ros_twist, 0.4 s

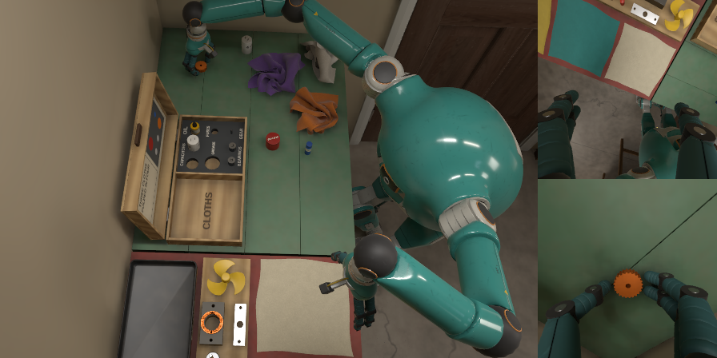R 540 -610 777, 0 -1 -100, 87 50 -1, 44, tips 0 -31 145, 12 31 146, -12 30 147. L 445 297 1095, 0 0 -100, 0 -100 0, 126, tips 0 75 145, 12 -74 147, -12 -74 147. Base. Camera 722 465 2126, -17 -40 -90, -95 32 4

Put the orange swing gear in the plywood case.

right_twist: {linear: {x: 0.000, y: 0.000, z: 0.000}, angular: {x: 0.00, y: 0.00, z: 0.00}}
right_gripper: {position: 0.030}
right_thumb: {thumb_x: 0.000, thumb_y: 0.012, thumb_z: 0.000}
right_index: {index_x: 0.000, index_y: -0.011, index_z: 0.000}
right_middle: {middle_x: 0.000, middle_y: -0.012, middle_z: 0.000}
left_twist: {linear: {x: 0.000, y: 0.000, z: 0.000}, angular: {x: 0.00, y: 0.00, z: 0.00}}
left_gripper: {position: 0.126}
left_thumb: {thumb_x: 0.000, thumb_y: 0.000, thumb_z: 0.000}
left_index: {index_x: 0.000, index_y: 0.000, index_z: 0.000}
left_middle: {middle_x: 0.000, middle_y: 0.000, middle_z: 0.000}
cmd_vel: {linear: {x: 0.000, y: 0.000}, angular: {z: 0.000}}
